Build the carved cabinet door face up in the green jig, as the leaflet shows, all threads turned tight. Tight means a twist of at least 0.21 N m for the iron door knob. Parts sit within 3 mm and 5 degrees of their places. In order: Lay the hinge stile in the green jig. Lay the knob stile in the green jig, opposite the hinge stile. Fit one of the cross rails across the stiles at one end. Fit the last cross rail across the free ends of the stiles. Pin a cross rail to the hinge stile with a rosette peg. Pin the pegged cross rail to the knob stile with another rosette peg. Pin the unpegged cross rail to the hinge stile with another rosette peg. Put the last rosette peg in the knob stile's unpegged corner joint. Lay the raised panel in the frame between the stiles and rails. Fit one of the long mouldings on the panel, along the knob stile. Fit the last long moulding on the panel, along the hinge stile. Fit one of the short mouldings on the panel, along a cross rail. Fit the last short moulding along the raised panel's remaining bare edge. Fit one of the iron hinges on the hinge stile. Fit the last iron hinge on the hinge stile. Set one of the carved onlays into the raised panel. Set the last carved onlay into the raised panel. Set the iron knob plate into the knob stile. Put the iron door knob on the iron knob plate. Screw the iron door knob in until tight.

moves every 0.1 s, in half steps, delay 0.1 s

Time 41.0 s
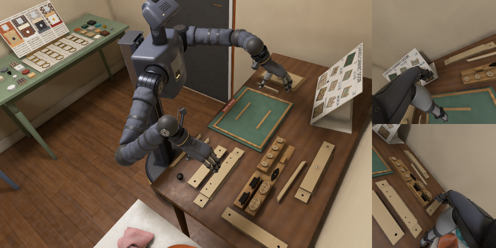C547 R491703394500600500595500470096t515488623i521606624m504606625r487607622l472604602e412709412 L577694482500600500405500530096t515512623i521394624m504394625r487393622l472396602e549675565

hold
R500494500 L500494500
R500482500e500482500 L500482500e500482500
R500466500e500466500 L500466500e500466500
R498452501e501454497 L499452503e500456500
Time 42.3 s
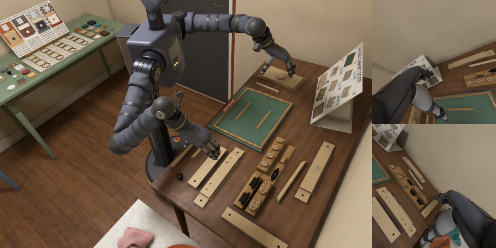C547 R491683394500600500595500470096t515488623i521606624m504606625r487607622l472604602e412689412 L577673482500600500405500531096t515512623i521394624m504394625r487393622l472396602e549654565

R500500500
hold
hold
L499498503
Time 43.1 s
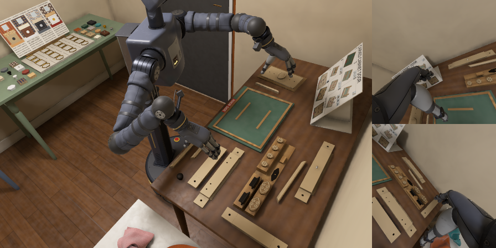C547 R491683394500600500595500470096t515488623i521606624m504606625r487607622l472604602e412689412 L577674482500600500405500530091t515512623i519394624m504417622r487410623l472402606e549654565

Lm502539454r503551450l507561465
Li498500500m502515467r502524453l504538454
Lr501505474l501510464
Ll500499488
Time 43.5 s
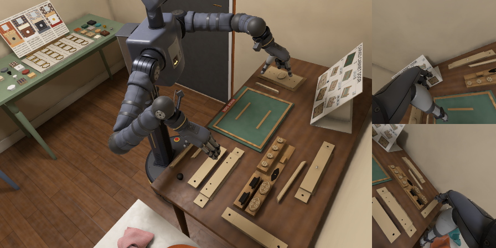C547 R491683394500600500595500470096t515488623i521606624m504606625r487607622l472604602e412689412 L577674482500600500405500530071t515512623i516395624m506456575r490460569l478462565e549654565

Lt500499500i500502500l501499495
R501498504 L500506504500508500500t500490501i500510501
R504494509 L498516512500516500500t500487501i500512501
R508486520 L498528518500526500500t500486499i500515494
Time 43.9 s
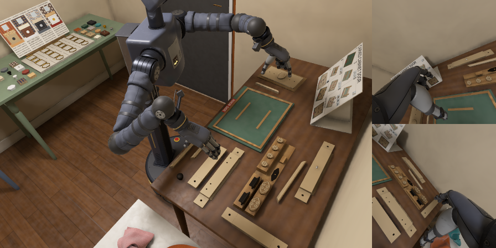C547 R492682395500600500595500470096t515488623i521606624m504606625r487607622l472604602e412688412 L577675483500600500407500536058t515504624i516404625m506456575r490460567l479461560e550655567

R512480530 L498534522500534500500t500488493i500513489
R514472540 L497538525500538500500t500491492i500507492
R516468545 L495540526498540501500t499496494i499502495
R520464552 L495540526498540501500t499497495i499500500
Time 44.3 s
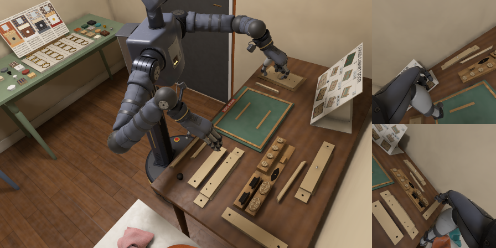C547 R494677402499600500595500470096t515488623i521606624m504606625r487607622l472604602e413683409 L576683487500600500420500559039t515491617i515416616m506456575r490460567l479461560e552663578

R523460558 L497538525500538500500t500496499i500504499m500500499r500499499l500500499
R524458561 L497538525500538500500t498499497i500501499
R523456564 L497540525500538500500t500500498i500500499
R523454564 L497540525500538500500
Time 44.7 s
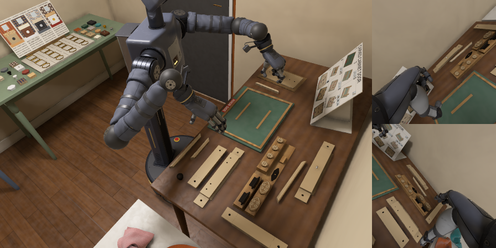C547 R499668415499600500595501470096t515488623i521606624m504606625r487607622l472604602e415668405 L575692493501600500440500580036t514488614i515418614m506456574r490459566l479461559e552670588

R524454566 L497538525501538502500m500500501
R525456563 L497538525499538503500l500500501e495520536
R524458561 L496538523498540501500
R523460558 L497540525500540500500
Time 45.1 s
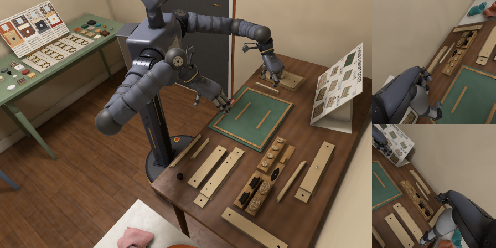C547 R505659429499600499595501470096t515488623i521606624m504606625r487607622l472604602e416645405 L574700498500600500465500594037t515489613i515418614m506456575r490459566l478461560e551675595

R520464552 L497540525500538500500
R518468545e516436513 L496538523500538500500
R515474537e513450512 L496540523500538500500
R510482526 L496540523500538500500
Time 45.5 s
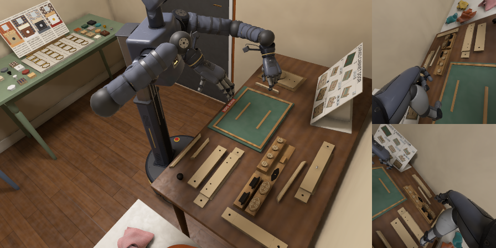C547 R509652439499600500595500470096t515488623i521606624m504606625r487607622l472604602e418629408 L574708503500600500492500600037t515489613i515418614m506456575r490459566l478461560e549680599

R507486517 L496540523500540500500
R502492510 L497538525500540500500
L495538526500538500500
L497538525500538500500
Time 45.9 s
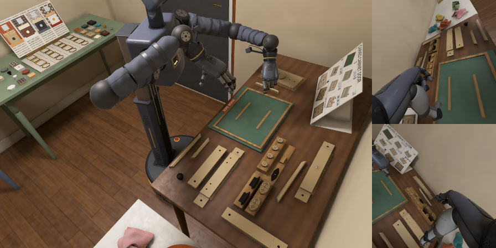C547 R509650441500600500595500470096t515488623i521606624m504606625r487607622l472604602e419625409 L573717508500600500521500598037t515489613i515418614m506456575r490459566l478461560e548684601

L496540523500540500500
L496540523500540500500
L497540525500538500500
L497538525502538499500
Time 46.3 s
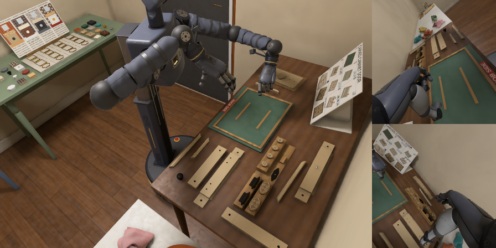C547 R509650441500600500595500470096t515488623i521606624m504606625r487607622l472604602e419625409 L572725513500600499548501588037t515489613i515418614m506456575r490459566l478461560e547687600

L496538523502538499500
L496538523500540500500
L496540523500540500500
L494540524500538500500
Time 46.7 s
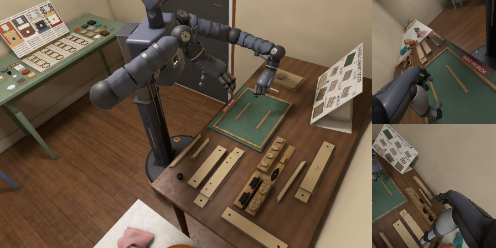C547 R509650441500600500595500470096t515488623i521606624m504606625r487607622l472604602e419625409 L571733518500600499571500570037t515489613i515418614m506456575r490459566l478461560e546689596

L494540524502538499500
L497538525502538499500
L498538522500538500500
L497540525500538500500e503500480
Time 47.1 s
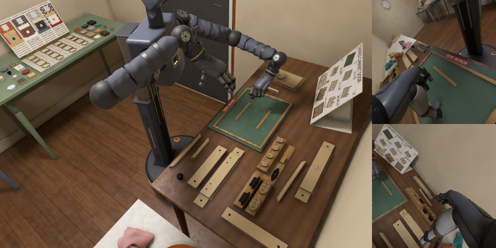C547 R509650441500600500595500470096t515488623i521606624m504606625r487607622l472604602e419625409 L571742523500600499588500548037t515489613i515418614m506456575r490459566l478461560e546690592

L496538523500540500500e501498480
L497532520500534500500
L497528519502528499500
L498518512502518499500
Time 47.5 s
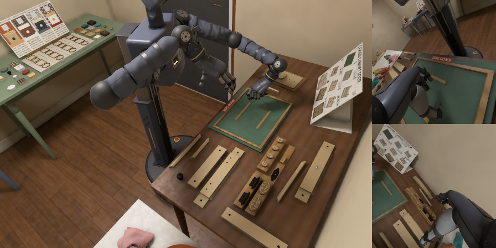C547 R509650441500600500595500470096t515488623i521606624m504606625r487607622l472604602e419625409 L570749528500600500597500524037t515489613i515418614m506456575r490459566l478461560e546690589

hold
hold
hold
B498500495
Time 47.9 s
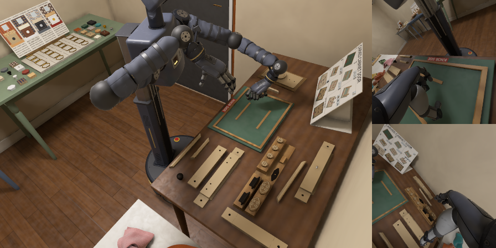C547 R509650441500600500595500470096t515488623i521606624m504606625r487607622l472604602e419625409 L570750528500600500598500521037t515489613i515418614m506456575r490459566l478461560e546691588

B494500483
L498500501 B488500466
R493498498 L495498498500500500500 B482501451
R488498498 B478501440
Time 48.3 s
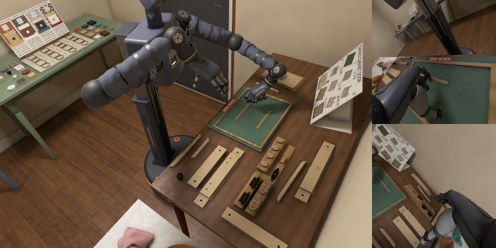C547 R497651437499600500592501462096t515488623i521606624m504606625r487607622l472604602e403625413 L564751518500600500599500513037t515489613i515418614m506456575r490459566l478461560e545691580

B476502432
L498498501 B474502429
L500500500 B474502429
B475502434
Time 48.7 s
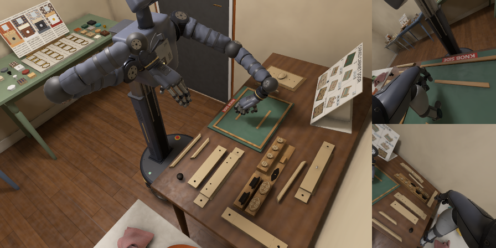C547 R463651431500600500582500443096t515488623i521606624m504606625r487607622l472604602e367626427 L546750496500600500600500492037t515489613i515418614m506456575r490459566l478461560e540691561

B478501441
B482501453
B487501466
R508500499 B493500480
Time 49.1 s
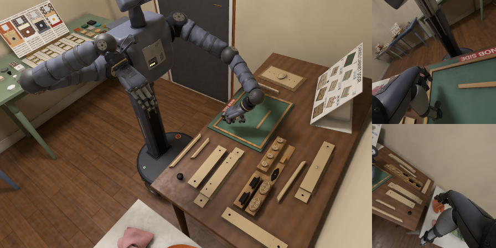C547 R438650432500600500573500432096t515488623i521606624m504606625r487607622l472604602e343626441 L530750484500600500597500477037t515489613i515418614m506456575r490459566l478461560e535691548

L505502502 B500500490
R508502499 L507502502 B509500485
R506502498 B518500470
L500502496 B527499453
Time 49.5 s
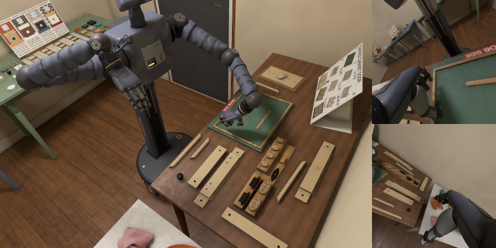C547 R435650429500600500570500428096t515488623i521606624m504606625r487607622l472604602e340625443 L529750477500600500596500472037t515489613i515418614m506456575r490459566l478461560e536691541

R496502491 L497502493 B533498440
R495502493 B538498431
B540498429
B541497429
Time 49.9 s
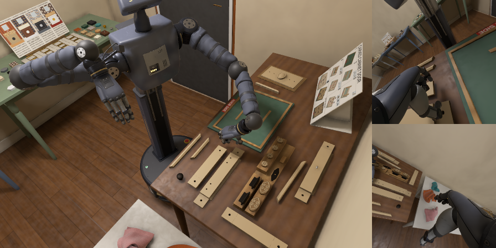C547 R420651415500600500555500416096t515488623i521606624m504606625r487607622l472604602e330626448 L522750445500600500589500455037t515489613i515418614m506456575r490459566l478461560e542691507

B538498432
B533498442
B526499454
B518499468
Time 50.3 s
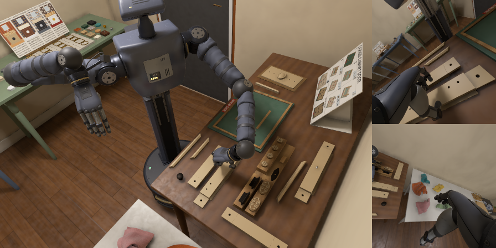C547 R405651406500600500539501408096t515488623i521606624m504606625r487607622l472604602e322626454 L511750417500600500580500440037t515489613i515418614m506456575r490459566l478461560e540691475

R500498506 B509500485
R505498507 L503498507
hold
hold
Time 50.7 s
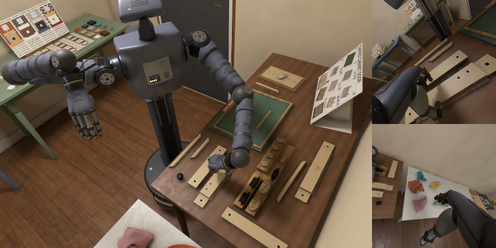C547 R403650405500600500537500407096t515488623i521606624m504606625r487607622l472604602e321625455 L509750414500600500578500437037t515489613i515418614m506456575r490459566l478461560e540691470

R499500498
hold
hold
hold
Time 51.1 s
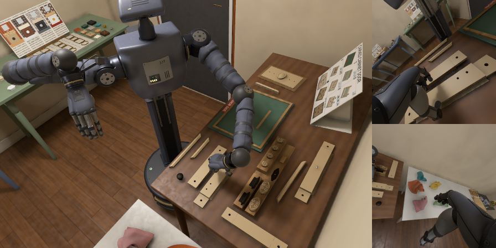C547 R403651405500600500537500407096t515488623i521606624m504606625r487607622l472604602e322625455 L509750414500600500578500438037t515489613i515418614m506456575r490459566l478461560e540691470

hold
hold
Le491516504
Le483530507
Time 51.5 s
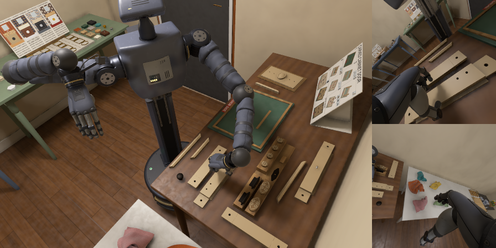C547 R403650405500600500537500407096t515488623i521606624m504606625r487607622l472604602e322625455 L509750414500600500578500438037t515489613i515418614m506456575r490459566l478461560e540692471

Le481532505
Le480530504
Le478528504
Le477524502
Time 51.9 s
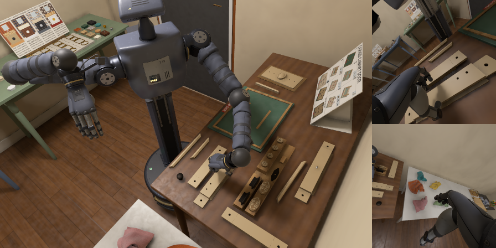C547 R403651405500600500537500407096t515488623i521606624m504606625r487607622l472604602e322625455 L509750414500600500578500438037t515489613i515418614m506456575r490459566l478461560e535698472

hold
hold
hold
L500510500
L501522502
